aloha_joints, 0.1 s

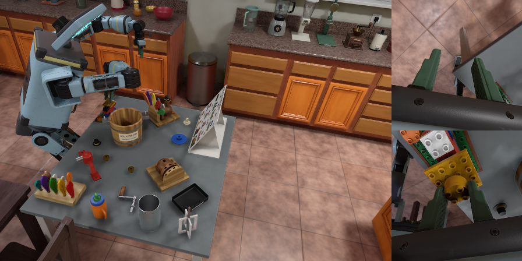R joints 119 12 -104 119 102 -83 67, 290 -32 141, -21 -16 -96, 60 -80 0, 31. L joints 132 34 -102 74 104 -92 -143, 599 251 284, 0 0 -100, -1 -100 0, 44. Torso joints 423. Base. Camera 73 -1683 1202, 37 69 -63, 90 -42 7
[2.298, 0.602, -1.780, 1.285, 1.812, -1.606, -2.494, 0.40, 2.075, 0.211, -1.809, 2.069, 1.780, -1.445, 1.172, 0.28, 0.423, 0.000, 0.000, 0.000]

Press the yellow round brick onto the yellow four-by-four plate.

[2.298, 0.602, -1.780, 1.285, 1.812, -1.606, -2.494, 0.40, 2.073, 0.209, -1.810, 2.067, 1.779, -1.444, 1.170, 0.00, 0.423, 0.000, 0.000, 0.000]
